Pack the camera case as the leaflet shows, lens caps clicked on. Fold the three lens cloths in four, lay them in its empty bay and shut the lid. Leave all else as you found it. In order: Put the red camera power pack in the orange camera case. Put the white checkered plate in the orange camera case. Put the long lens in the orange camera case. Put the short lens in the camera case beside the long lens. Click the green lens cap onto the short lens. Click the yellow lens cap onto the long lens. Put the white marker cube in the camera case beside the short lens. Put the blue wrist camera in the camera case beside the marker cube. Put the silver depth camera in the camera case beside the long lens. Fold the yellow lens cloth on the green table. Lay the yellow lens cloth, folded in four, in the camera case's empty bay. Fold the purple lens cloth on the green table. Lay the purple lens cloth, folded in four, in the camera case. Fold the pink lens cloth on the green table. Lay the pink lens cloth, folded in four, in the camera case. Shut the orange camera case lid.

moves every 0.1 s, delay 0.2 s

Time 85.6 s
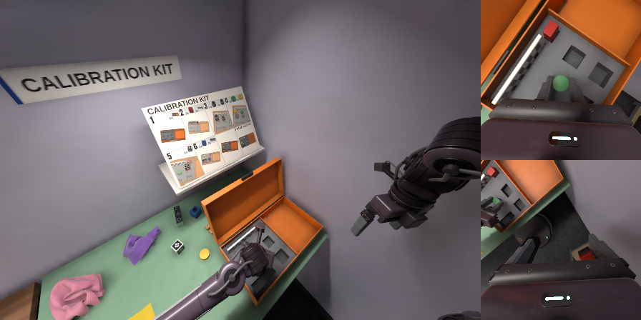C539 R591607306500600500599500514110e617516240 L517673319517588544593500463032e432628245 E491539

L499500499
L499498499
hold
hold
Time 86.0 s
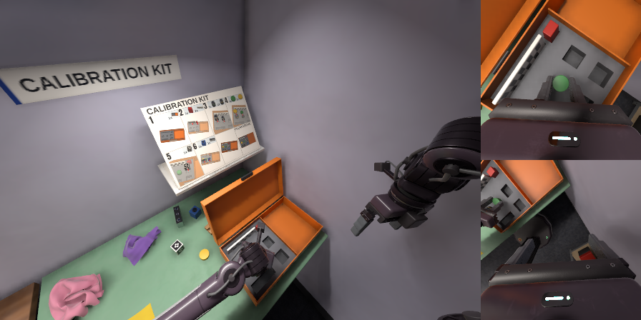C539 R591607306500600500599500514110e616516239 L517673318517588544593500463032e432628245 E491539

hold
hold
L499499499500500500510
hold
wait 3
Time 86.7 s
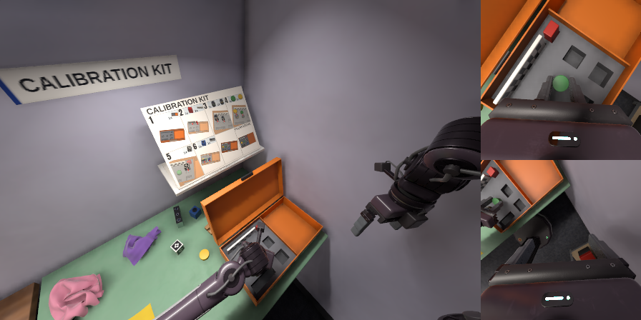C539 R591607306500600500599500514110e616516239 L517673318517588543593500463032e432628244 E491539

hold
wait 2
L498490498
L498480497500500500503
L498476497
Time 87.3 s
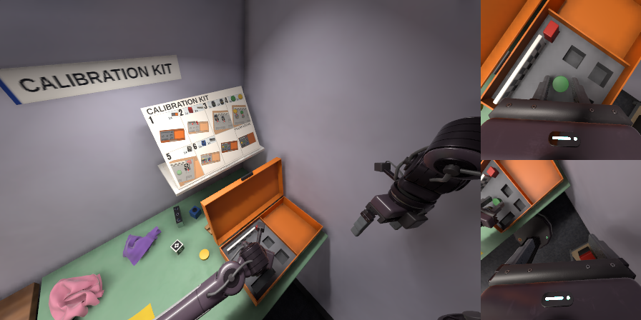C539 R591607306500600500599500514110e616516239 L517673318517588543593500463042e432628244 E491539

L496477496500500500510
L485484492500499500500
L473493487500498500500
L468497484500498500500
